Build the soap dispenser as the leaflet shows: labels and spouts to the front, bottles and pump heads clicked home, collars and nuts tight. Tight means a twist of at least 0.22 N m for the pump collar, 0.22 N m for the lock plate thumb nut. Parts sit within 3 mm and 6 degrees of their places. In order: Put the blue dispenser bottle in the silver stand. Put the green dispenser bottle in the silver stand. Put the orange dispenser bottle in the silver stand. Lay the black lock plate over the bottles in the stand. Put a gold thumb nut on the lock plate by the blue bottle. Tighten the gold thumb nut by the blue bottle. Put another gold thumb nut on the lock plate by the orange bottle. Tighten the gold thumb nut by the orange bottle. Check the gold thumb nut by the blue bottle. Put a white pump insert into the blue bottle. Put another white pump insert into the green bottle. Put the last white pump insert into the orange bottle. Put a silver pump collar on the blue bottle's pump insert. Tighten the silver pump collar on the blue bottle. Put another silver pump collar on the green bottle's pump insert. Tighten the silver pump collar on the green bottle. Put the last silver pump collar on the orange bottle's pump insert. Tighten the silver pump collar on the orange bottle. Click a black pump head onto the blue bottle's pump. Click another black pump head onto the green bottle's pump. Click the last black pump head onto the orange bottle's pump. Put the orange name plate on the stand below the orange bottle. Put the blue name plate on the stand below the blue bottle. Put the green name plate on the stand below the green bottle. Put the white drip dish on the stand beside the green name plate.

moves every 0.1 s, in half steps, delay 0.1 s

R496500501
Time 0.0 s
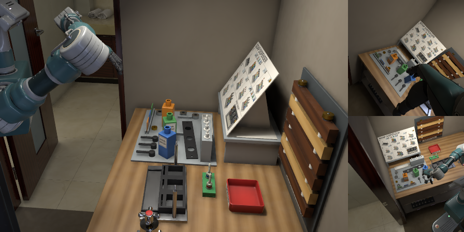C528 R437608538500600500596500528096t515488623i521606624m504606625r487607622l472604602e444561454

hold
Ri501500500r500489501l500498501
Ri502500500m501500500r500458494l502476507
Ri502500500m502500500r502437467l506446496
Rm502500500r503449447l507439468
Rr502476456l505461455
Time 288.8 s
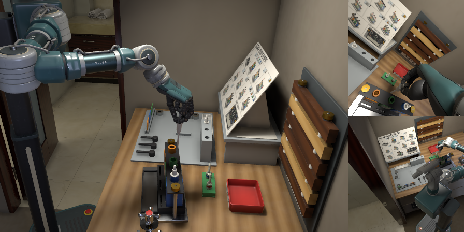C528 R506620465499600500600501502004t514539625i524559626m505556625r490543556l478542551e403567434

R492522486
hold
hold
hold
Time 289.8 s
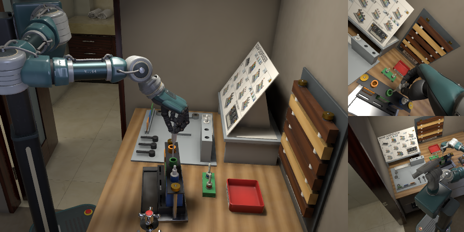C528 R504624462499600500600501506004t514539625i524559626m505556625r490543556l478542551e402568434

hold
hold
R494520500499500496500
R491544499500500494500
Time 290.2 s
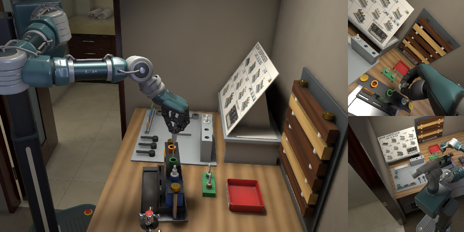C528 R504624462499600500600501506004t515539625i525558626m507556625r490543556l478542551e402568434

R493562498
R498568501e511508500
R499560503e513514501
R500546504
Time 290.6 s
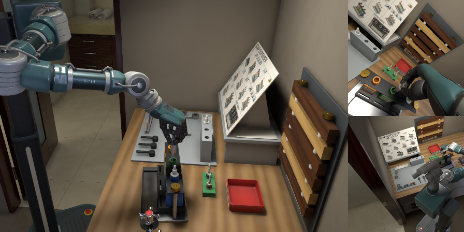C528 R503636462502600500600498505004t515539625i525558626m507556625r490543556l478542551e401569434

R499536503
R499532503
R499534503
R499532503t503516494
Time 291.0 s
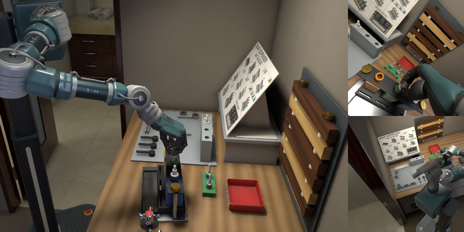C528 R504646462502600500600498506004t515539625i525558626m507556625r490543556l478542551e404570434

R499520503
hold
hold
Rt502512496i497491497m499496498
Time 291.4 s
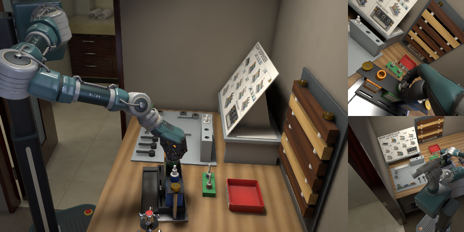C528 R504649462502600500600498506004t515539625i525558626m507556625r490543556l478542551e405571434

Rt501504499i499497499m500499499
Rt500499500i500501500m500501500
Rt500499500i500501500m501502500
Rt500498500i500502500m500502500
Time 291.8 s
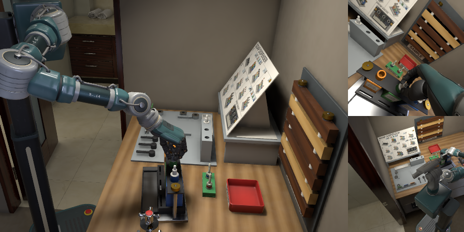C528 R504649462502600500600498506007t515537625i525560626m506557625r490543556l478542551e405571434

Rt500498500i500502500m500503500
Rt500493499i500505499m500506500r500499501l500499501
Rt500490499i499509499m500511500r500499502
Ri499506499m500507500r500498506l501498505
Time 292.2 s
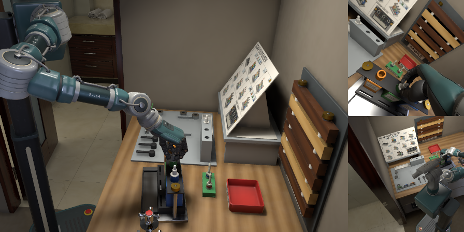C528 R504650462502600500600498506015t515533625i525563626m507562625r490542556l478541551e405571434

Ri499502500r500499504l501499504
Rr500497504l501498504
Rr500498503l501498503
R499496503t501498500i499502500m500502500r500499503
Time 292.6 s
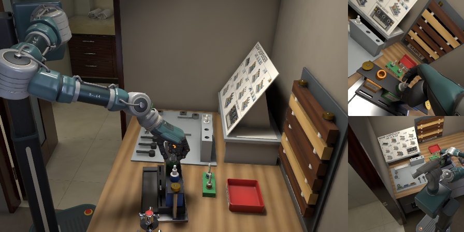C528 R504650462502600500600498506027t514526624i524568625m507568625r490541561l479539556e405571434

R499480503r500500502l500500502
R499460503500498500500t500499500m500501500r500500502e487496499
R501444508500496500500r500500502
R505438519500492500500r500501501l500501501
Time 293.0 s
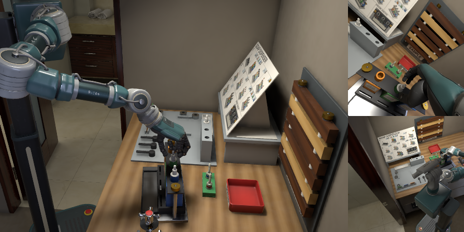C528 R504645462502600500600498506030t515524624i523569625m507569625r490539564l479538558e404570434

R516452543500480500500r500501501
R529472566500466500500
R540486590500454500500e573494507
R546494604498446501500e590498513
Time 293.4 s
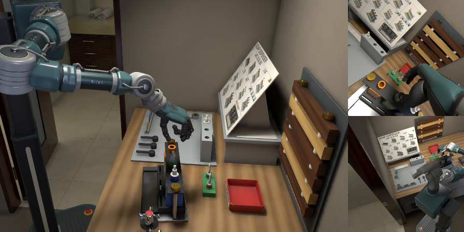C528 R508635472502600501597498525030t515524624i523569625m507569625r490540566l479539559e412567434

R548498610498444501500
R548502610498444501500
R546506611500444500500
R546510611500444500500
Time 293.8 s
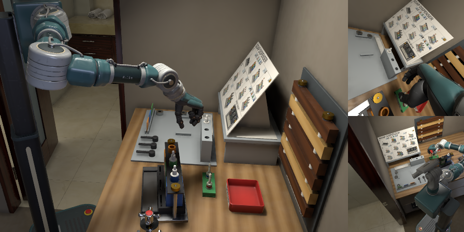C528 R517635493500600500581500558030t515524624i523570625m507569625r490540566l479539559e429565438

R545514607500444500500
R544516605500444500500
R542520606500444500500
R542522606500446500500
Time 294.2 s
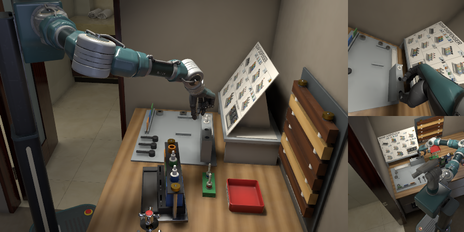C528 R528639516499600500550500586030t515524624i523570625m507569625r490540566l479539559e454562451

R539526598499450498500
R534528585499454498500
R520532559499468498500
R508532533499484498500
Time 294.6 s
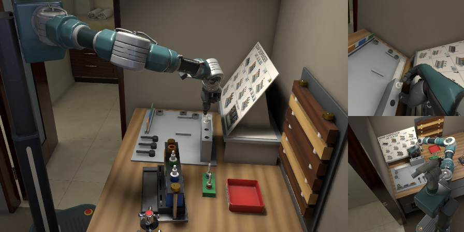C528 R538645537499600499514501599030t515524624i523570625m507569625r490540566l479539559e473566471

R500520511500494500500
R497504503502498499500
hold
hold
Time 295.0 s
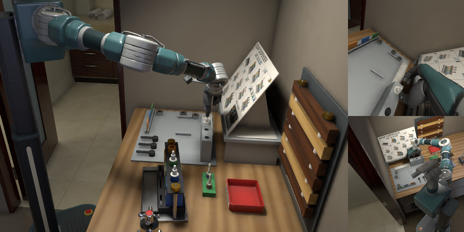C528 R539649541499600500506500600030t515524624i523570625m507569625r490540566l479539559e476570477

hold
hold
R496498500
Re504494505
R496496500
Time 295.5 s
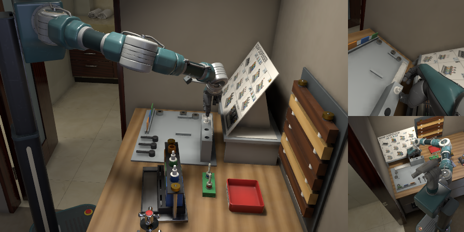C528 R539649541499600500507500600030t515524624i523570625m507569625r490540566l479539559e476569477

hold
hold
hold
R497518499
R499536498t500502500i500498500m500498500
